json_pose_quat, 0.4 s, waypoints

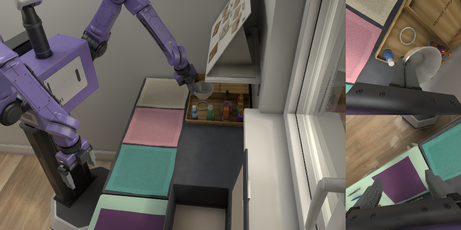R 427 -284 999, 0 0 -100, 0 100 0, 94. L 504 363 915, 24 22 -95, 68 65 33, 6. Base. Camera 1075 -710 1829, -41 63 -66, 87 49 -7
{"right": {"position": [0.427, -0.284, 0.999], "rotation": [0.000, 0.000, -1.000, 0.000], "gripper": 0.094}, "left": {"position": [0.504, 0.363, 0.915], "rotation": [0.065, 0.388, 0.907, 0.151], "gripper": 0.006}, "base": [0.000, 0.000, 0.000]}

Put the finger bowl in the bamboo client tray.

{"right": {"position": [0.427, -0.284, 0.998]}, "left": {"position": [0.492, 0.396, 0.865], "rotation": [0.050, 0.312, 0.935, 0.159], "gripper": 0.005}}
